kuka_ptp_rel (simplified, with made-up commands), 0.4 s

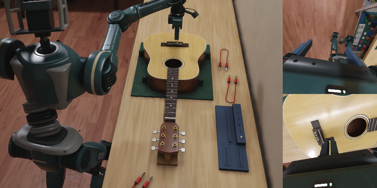R joints 103 -11 82 70 -99 -104 19, 505 -436 177, -1 0 -100, -98 -17 1, 6. L joints -3 133 40 103 -38 106 -142, 308 281 344, 0 0 -100, 0 -100 0, 110. Torso joints 263. Base. Camera -1027 -720 1119, 73 23 -65, 28 -96 -2

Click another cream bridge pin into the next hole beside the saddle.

R: PTP_REL {A1 -1.54, A2 -1.04, A3 1.59, A4 -7.84, A5 2.69, A6 1.13, A7 9.54}
R: GRIP(0.3)
L: PTP_REL {A1 0.03, A2 0.07, A3 0.05, A4 -0.20, A5 0.06, A6 0.15, A7 -0.06}
SET_torso({t1 -1.1})
